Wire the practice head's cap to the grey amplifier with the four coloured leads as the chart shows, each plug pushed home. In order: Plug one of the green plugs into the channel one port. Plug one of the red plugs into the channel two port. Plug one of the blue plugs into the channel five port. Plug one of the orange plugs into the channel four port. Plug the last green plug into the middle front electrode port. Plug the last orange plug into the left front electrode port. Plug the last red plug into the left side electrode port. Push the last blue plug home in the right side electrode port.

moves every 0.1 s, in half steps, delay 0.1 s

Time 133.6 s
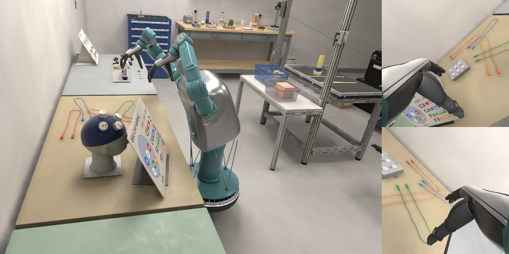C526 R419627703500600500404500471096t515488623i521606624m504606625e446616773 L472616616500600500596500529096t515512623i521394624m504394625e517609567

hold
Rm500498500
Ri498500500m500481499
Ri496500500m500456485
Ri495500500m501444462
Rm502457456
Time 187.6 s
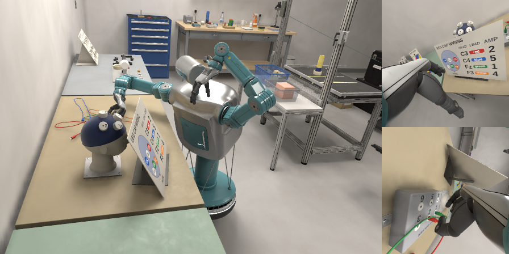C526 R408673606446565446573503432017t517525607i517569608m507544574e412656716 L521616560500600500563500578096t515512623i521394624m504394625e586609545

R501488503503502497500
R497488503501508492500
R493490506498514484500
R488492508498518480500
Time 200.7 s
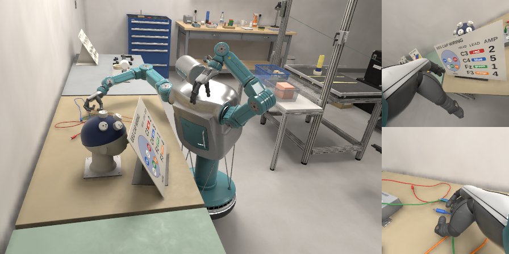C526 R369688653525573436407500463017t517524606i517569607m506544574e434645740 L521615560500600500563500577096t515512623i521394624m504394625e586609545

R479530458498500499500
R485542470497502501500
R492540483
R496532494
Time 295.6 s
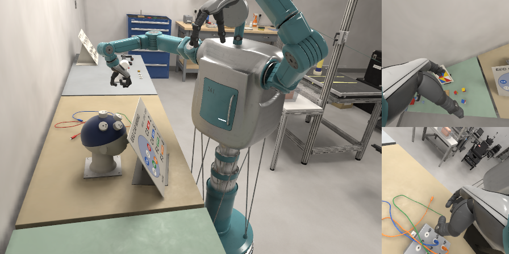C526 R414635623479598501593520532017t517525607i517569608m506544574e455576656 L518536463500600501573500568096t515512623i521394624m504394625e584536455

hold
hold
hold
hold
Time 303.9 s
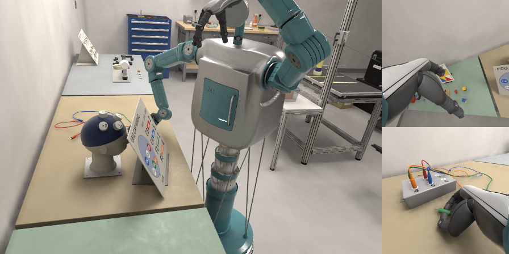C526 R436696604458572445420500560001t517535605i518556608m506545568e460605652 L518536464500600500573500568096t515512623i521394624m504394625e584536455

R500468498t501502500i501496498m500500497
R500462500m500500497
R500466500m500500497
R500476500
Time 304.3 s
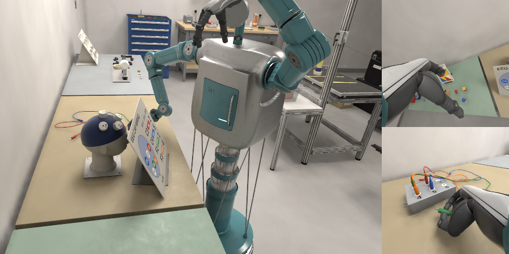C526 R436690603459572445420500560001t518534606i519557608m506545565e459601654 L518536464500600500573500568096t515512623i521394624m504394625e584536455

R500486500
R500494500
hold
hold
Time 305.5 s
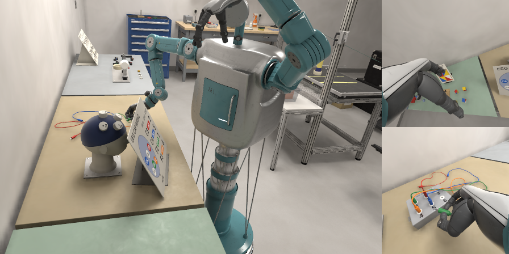C526 R431672608468567433424524561001t518534606i519557608m506545563e460576662 L518536464500600500573500568096t515512623i521394624m504394625e584536455

R481458506474504479500
R482460502474504479500t501502499
R484462498472504479500
R483462496472504479500
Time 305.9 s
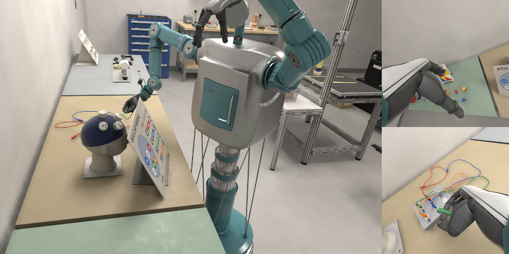C526 R428664608474558423431545557001t518534606i519557608m506545563e463566664 L518536464500600500573500568096t515512623i521394624m504394625e584536455

R485464492473502477500
R487464487473502477500
R488464483473502477500
R488464481473502477500
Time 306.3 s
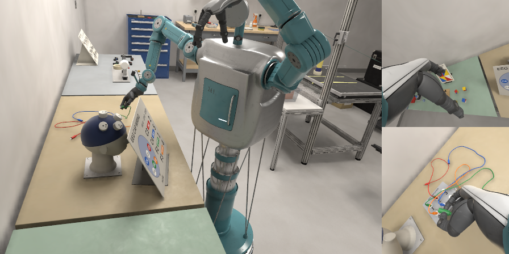C526 R425655606481545413441566547001t518534606i519557608m506545563e468558666 L518536464500600500573500568096t515512623i521394624m504394625e584536455

R490466479473500475500i500495497
R492466477473500475500
R493466473475500474500
R495464470475498472500
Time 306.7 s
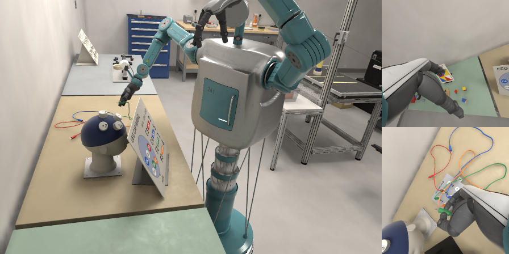C526 R423647601487529405455584532001t518534606i518557608m506545563e476561672 L518536464500600500573500568096t515512623i521394624m504394625e584536455

R497464468477496472500i501496498e509524509
R498464464477496472500t501503499i501495497
R498464462479494470500t501502500i501496498
R500462460481492470500t501503499i501495497
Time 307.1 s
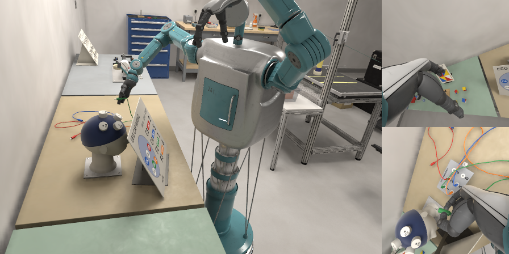C526 R422639593494514401474595515001t518534606i519557608m506545563e478566674 L518536464500600500573500568096t515512623i521394624m504394625e584536455

R502462460483490470500t501502499
R504464459485490469500t500503499
R504464457488488467500t500502499
R505464455490486467500t500503499
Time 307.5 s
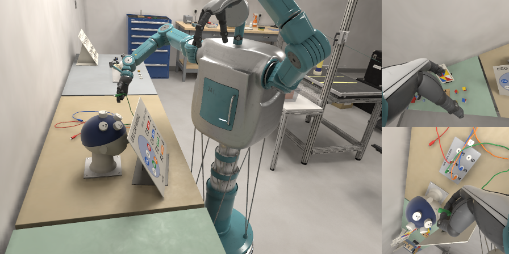C526 R423629583504501400499600501001t518534606i519557608m506545563e472569671 L518536464500600500573500568096t515512623i521394624m504394625e584536455

R507464455495486468500
R509466455499484470500t501504499i501494497
R511468453503482470500t501505498i501494496
R513468452507480469500t501506498i501493496
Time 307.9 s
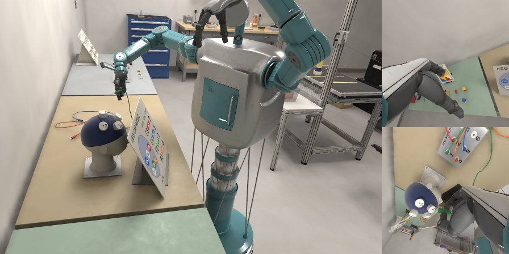C526 R425622574516497401523597501001t518534606i519556608m506545563e464572665 L518536464500600500573500568096t515512623i521394624m504394625e584536455

R513470454511480473500t501507497i501492495
R511472455516480476500i502491495
R512474457520482480500
R512476459524482481500t502509497i502490495
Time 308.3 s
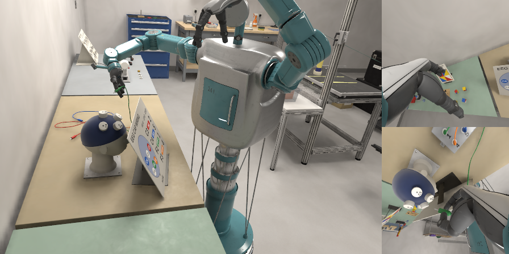C526 R429616564530504405540590516001t518534606i519556608m506545563e455576656 L518536464500600500573500568096t515512623i521394624m504394625e584536455

R510480461529484485500t501507497i501492495
R508482461531486489500t501504499i500494497m500501500
R506484463532488495500t501503499i501495497
R506486463534490498500
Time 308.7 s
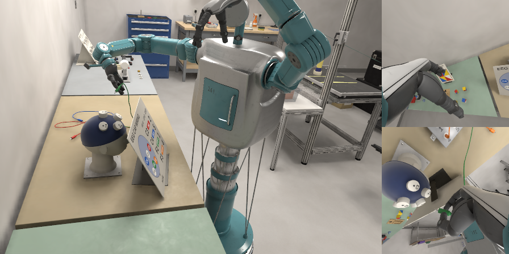C526 R431613556541521411544580540001t518534606i519556608m506545563e446579644 L518536464500600500573500568096t515512623i521394624m504394625e584536455

R506490465536492500500
R507492467535494504500
R505494467535498506500
R505496469535500508500
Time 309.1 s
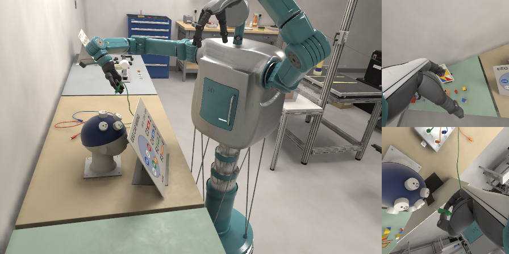C526 R432612549544544422541567561002t518534606i519556608m506545563e440578630 L518536464500600500573500568096t515512623i521394624m504394625e584536455

R505496469533502513500
R505498469534504515500
R505500471532504517500
R507502471532506517500e494478446
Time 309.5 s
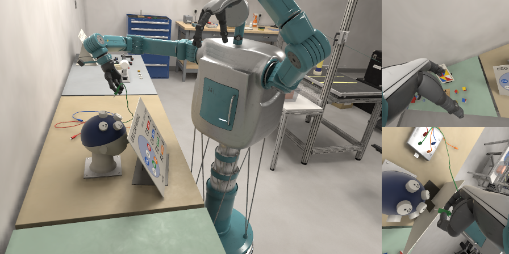C526 R432612543537567435537554576002t518534606i519556608m506545563e437574618 L518536464500600500573500568096t515512623i521394624m504394625e584536455

R509504471530508517500e497478448
R515510470526508519500
R531530473520506514500
R546546477511504509500
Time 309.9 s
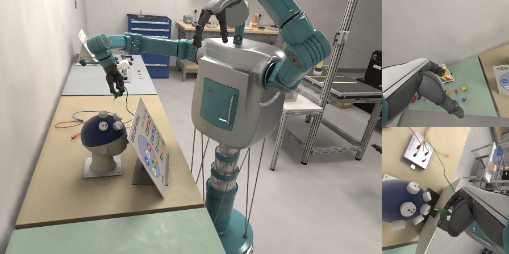C526 R436616538525582448535542583002t518534606i519556608m506545563e437572607 L518536464500600500573500568096t515512623i521394624m504394625e584536455

R547550485504502504500
R539540490
R523522494
R508508497
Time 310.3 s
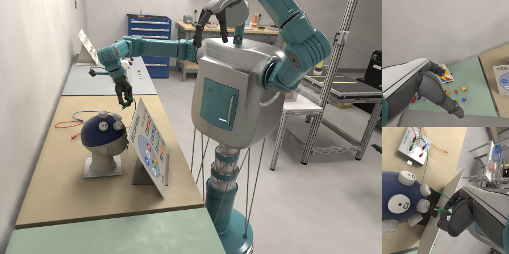C526 R444624535523583450535541584002t518534606i519556608m506545563e437575606 L518536464500600500573500568096t515512623i521394624m504394625e584536455

hold
hold
hold
hold
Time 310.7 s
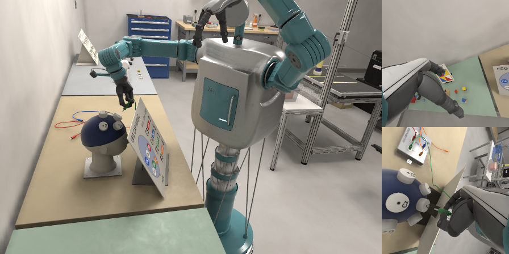C526 R444624535523583449535541584002t518534606i519556608m506545563e437575606 L518536464500600500573500568096t515512623i521394624m504394625e584536455

hold
hold
hold
hold
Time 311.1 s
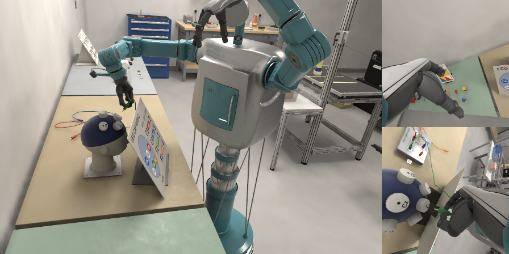C526 R444624535523583449535541584002t518534606i519556608m506545563e437575606 L518536464500600500573500568096t515512623i521394624m504394625e584536455

hold
hold
hold
hold
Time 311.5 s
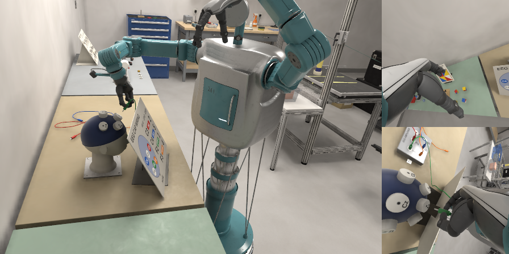C526 R444624535523583449535541584002t518534606i519556608m506545563e437575606 L518536464500600500573500568096t515512623i521394624m504394625e584536455

hold
R494508499502502498500
R488516497504502498500
R486520497504502498500
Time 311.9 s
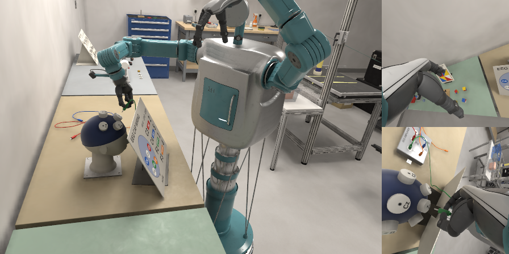C526 R443626535523584450536540584002t518534606i519556608m506545563e437576605 L518536464500600500573500568096t515512623i521394624m504394625e584536455

R488518497
R490516497
R492512497
hold
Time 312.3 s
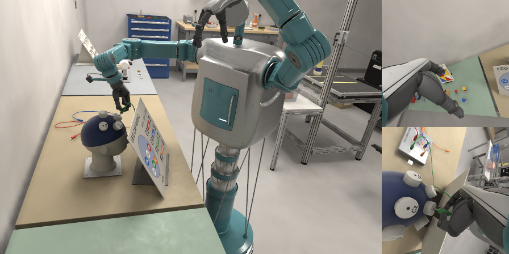C526 R440629534524584451537539584002t518534606i519556608m506545563e437577604 L518536464500600500573500568096t515512623i521394624m504394625e584536455

hold
hold
hold
hold
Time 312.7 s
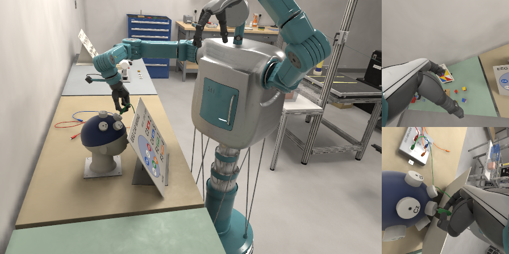C526 R440630534523584451537539584002t518534606i519556608m506545563e437577604 L518536464500600500573500568096t515512623i521394624m504394625e584536455

hold
hold
hold
hold
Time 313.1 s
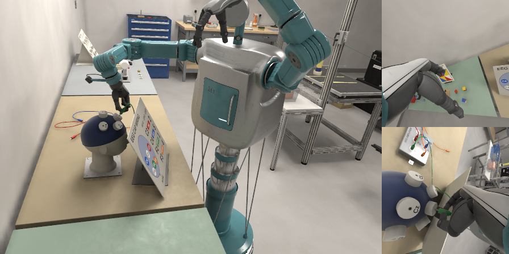C526 R440630534523584451537539584002t518534606i519556608m506545563e437577604 L518536464500600500573500568096t515512623i521394624m504394625e584536455

hold
hold
hold
R500506500499502510500t501506498i501493496
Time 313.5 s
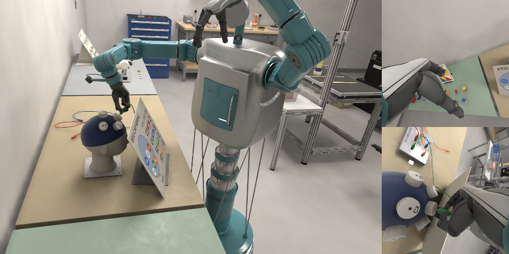C526 R440630534523584451537539584002t518534606i519556608m506545563e437577604 L518536464500600500573500568096t515512623i521394624m504394625e584536455

R500510500500504516500i502492495
R496508498t502508497
R494506497t502509496i502490494
R494506497t503511495i502488492
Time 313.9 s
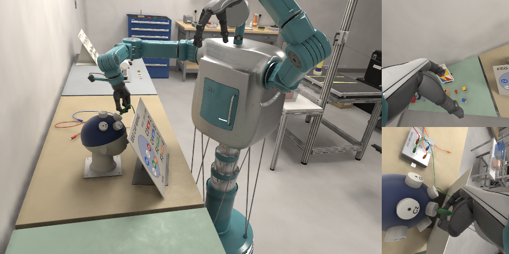C526 R440631534516585450536542584001t517534606i519556608m506545563e437577605 L519536464500600500573500568096t515512623i521394624m504394625e584536455

Rt503512494i502487491
Rt503514493i503486490
Rt503515492i503484489
R496502498
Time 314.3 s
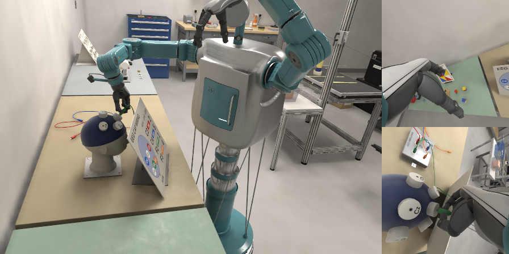C526 R440631534517585450536542584001t518534606i519556608m506545563e437577604 L519536464500600500573500568096t515512623i521394624m504394625e584536455

hold
Rt503515493
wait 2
R496504498504504498500
R494504497508506497500
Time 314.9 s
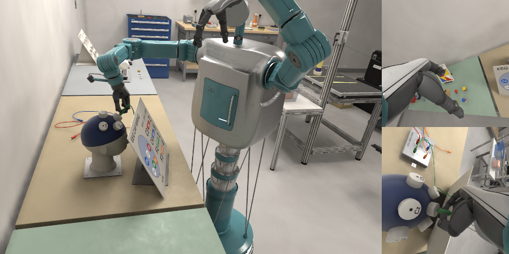C526 R439631534517585450536542584001t518535606i519556608m506545563e437577604 L519536464500600500573500568096t515512623i521394624m504394625e584536455

R492506497508504497500
R490510497
R488512497
R488514497500500498500
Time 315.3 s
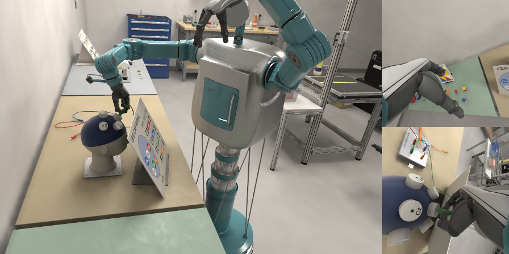C526 R439631534517587454539537584001t517535606i519556608m506545563e437577602 L519535464500600500573500568096t515512623i521394624m504394625e584536455

R486514497
R486514497
R488510497
R488510497500500498500
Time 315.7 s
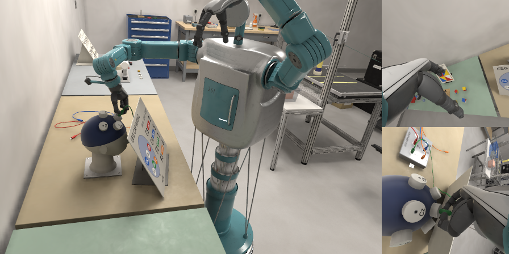C526 R438633534518587454539537584001t517535606i519556608m506545563e437578601 L519536464500600500573500568096t515512623i521394624m504394625e584536455

R486510497
hold
R490508499500502502500t503516491i503484490
R496504500500502504500
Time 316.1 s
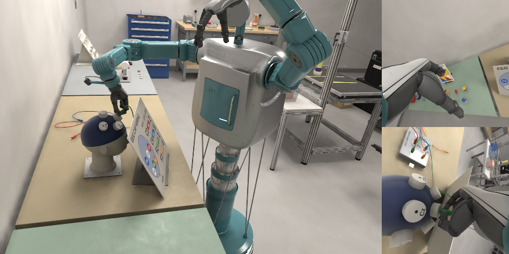C526 R438633533519587454539537584001t517535606i519556608m506545563e437578601 L519535464499600500573500568096t515512623i521394624m504394625e584536455

hold
hold
hold
hold
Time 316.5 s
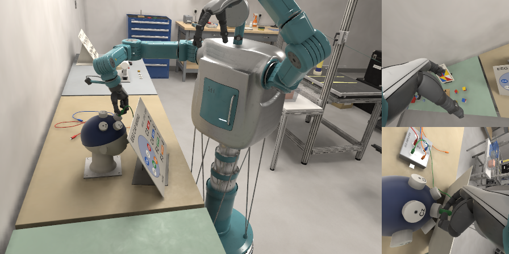C526 R438633534517587454539537584001t516535606i518556608m506545563e437578602 L519536464500600500573500568096t515512623i521394624m504394625e584536455

hold
R500498500
R502494502500502500500
R502494502t503514493i503486491
Rt502512494i502488492
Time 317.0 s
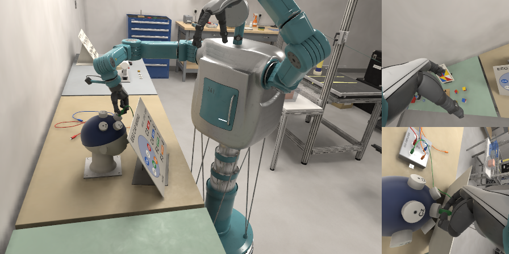C526 R438632534517587454540537584001t517535606i518556609m506545563e437578602 L518536463500600500573500568096t515512623i521394624m504394625e584536455

R502496502t502513493i503487491
Rt502515491i502485489
Rt502516490i500484488
hold
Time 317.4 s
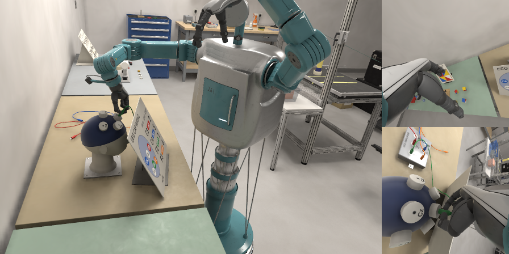C526 R438632534517587454540537584001t517535606i519556609m506545563e437577602 L518536464500600500573500568096t515512623i521394624m504394625e584536455

hold
R500498502t502512493i503488492
R496496504t501504498i501496498
R478476520500502500500t500499500i500501500
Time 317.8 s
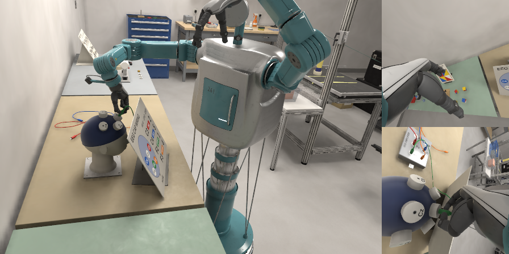C526 R438632534517587453539537584001t517535606i518556609m506545563e437577602 L518536464500600500573500568096t515512623i521394624m504394625e584536455

R462452538t500498500
R470432543t500497500i500504500m500500501
R490430535t500492500i499510499m500499505
R500456520t500490500i499512499m500498507
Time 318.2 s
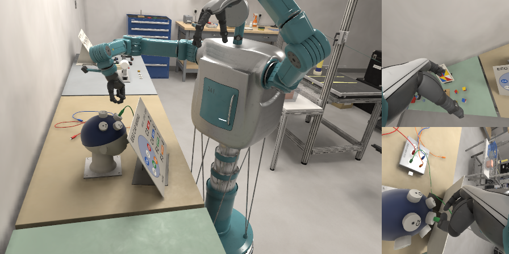C526 R433621541517587453540538583004t517533606i518559609m506545563e437574607 L518536464500600500573500568096t515512623i521394624m504394625e584536455

R501486506t500493500m500498507
R500500500m500499507
hold
R500500500
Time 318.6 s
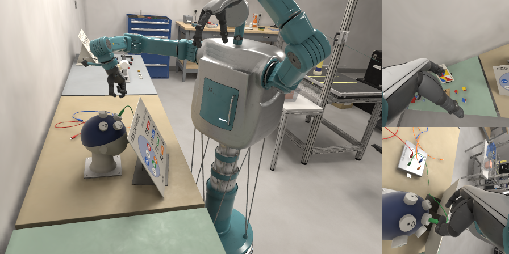C526 R433617543517587453540537584016t517525606i517569608m506543573e437572610 L518536464500600500573500568096t515512623i521394624m504394625e584536455

hold
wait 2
R502496502502500498500
R502494504
R495498509504506498500
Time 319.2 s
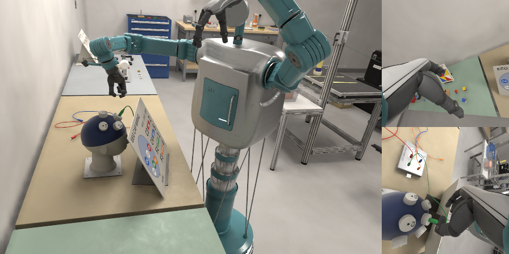C526 R433617543517587454541536584016t517525606i517569608m506543574e437572609 L518536464500600500573500568096t515512623i521394624m504394625e584536455

R487506513506512495500
R482516516507518493500e501500508
R478522516507522493500
R474524519509522493500
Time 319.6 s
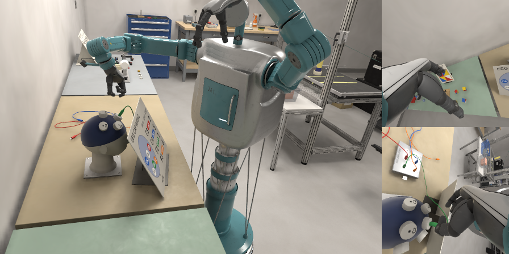C526 R430619546516588456550531581016t517525606i517569608m506543574e437572611 L518536464500600500573500568096t515512623i521394624m504394625e584536455

R476528521511522493500
R476530521511524493500
R478528520509524493500
R482524516510520495500
